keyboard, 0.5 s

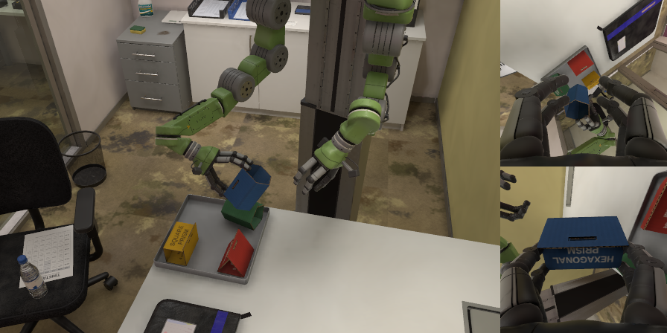R -64 982 1106, 83 50 -25, -53 84 -6, 113, tips 19 -65 147, 18 64 148, -18 64 148, -18 -65 147. L 141 890 975, -53 85 -7, -62 -43 -66, 44, tips 19 30 147, 18 -30 146, -18 -31 146, -18 30 147. Base. Camera 1250, -2 64 76, 100 2 0

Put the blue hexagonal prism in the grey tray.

R> a4 f4 w2 k1 q1 j2 x15 L> r1 z18 thumb 0 11 0 index 0 -12 0 middle 0 -11 0 ring 0 11 0
